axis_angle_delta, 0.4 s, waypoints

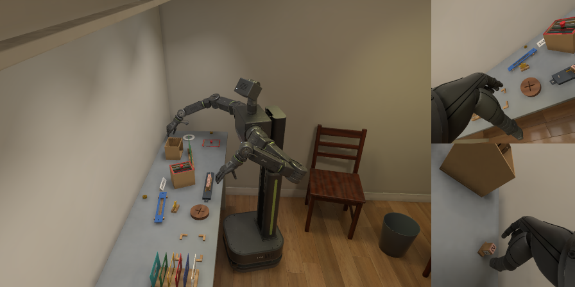R 570 -521 922, 22 -26 -94, 77 63 0, 30, tips 12 10 105, 13 69 106, 6 36 62, -8 34 55, -18 33 50. L 302 420 1128, 0 0 -100, -100 0 0, 81, tips 13 10 103, 18 -89 104, 3 -90 105, -11 -90 102, -24 -88 86. Base. Camera 559 1653 2079, -14 -85 -50, -98 17 -2

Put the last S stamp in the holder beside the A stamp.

right position: 0.4 -0.2 -0.2; rotation: -0.08 0.05 -1.00 0.6; gripper: 3.0; thumb: 0.0 0.0 0.0; index: -0.1 0.0 0.0; middle: 0.0 0.0 0.0; ring: 0.0 0.0 0.0; little: 0.0 0.0 0.0
left position: 0.0 0.0 0.0
base: 0.0 0.0 0.0
